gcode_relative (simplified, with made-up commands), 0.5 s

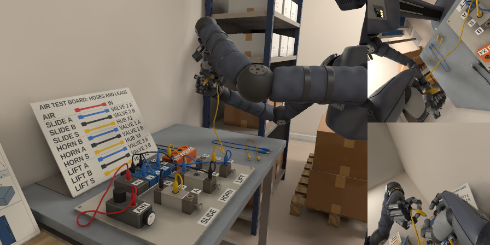R 561 -139 1129, -19 98 7, 89 14 44, 14, tips 17 27 106, 17 68 107, 6 43 74, -10 40 66, -22 39 59. L 558 -117 1146, 47 -66 -59, 85 15 51, 0, tips 18 -35 106, 18 -56 109, 7 -45 62, -11 -43 56, -22 -42 51. Base. Camera 449 938 1251, 18 -95 -25, -98 -19 0

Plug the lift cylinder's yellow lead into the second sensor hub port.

T1 G91 G1 X6.2 Y-36.1 Z-29.8 A-8.9 B-4.7 C3.6 S14.2
T2 G91 G1 X16.6 Y23.5 Z-21.3 A-5.4 B2.4 C15.9 S0.6
T2 M100 (thumb) 0.4 -1.0 0.0
T2 M100 (index) 0.1 1.1 -0.8
